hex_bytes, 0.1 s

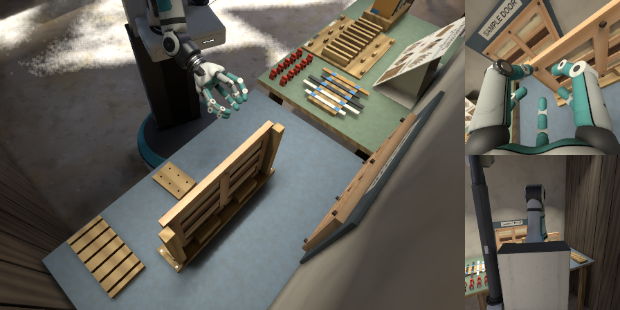R 32 607 552, 69 36 -63, -27 93 24, 60, tips 0 -38 146, 36 -12 147, 22 31 147, -22 31 147, -36 -12 146. Base. Camera 934, 4 85 53, 100 -5 0

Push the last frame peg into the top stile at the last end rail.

8658217217AA7FF7FF997800800800800800800800800800800800800800800800800800800
